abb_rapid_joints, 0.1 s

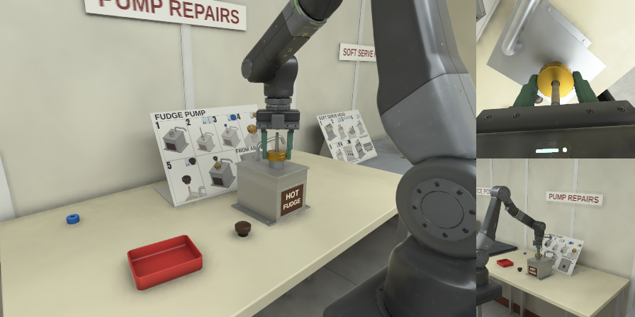R joints 3 30 91 0 59 -142, 512 -87 165, 0 1 -100, -66 -75 0, 54. Torso joints 501. Base. Camera -54 421 373, 80 -54 -28, -56 -83 -1
MoveAbsJ [3.0,30.0,91.1,0.4,58.8,-141.7], vmax, fine, tool0;
g_MoveTo 53.6;
Set_torso [500.7];
Set_base [0.0,0.0,0.0];

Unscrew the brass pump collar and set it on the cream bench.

MoveAbsJ [3.0,30.1,90.6,0.3,59.4,-165.6], vmax, fine, tool0;
g_MoveTo 43.6;
Set_base [0.2,0.0,0.0];
